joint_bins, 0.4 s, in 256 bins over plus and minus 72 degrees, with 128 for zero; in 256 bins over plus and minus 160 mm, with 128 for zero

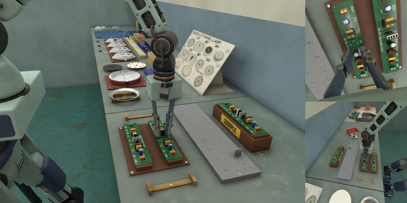R joints -26 44 -27 114 38 31 59, 469 27 48, 0 0 -100, -100 -5 0, 24. Torso joints 401. Base. Camera 305 -591 467, 18 88 -45, 98 -20 0

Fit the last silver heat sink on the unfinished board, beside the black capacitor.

129 126 123 122 123 137 130 67 128 128 128 128
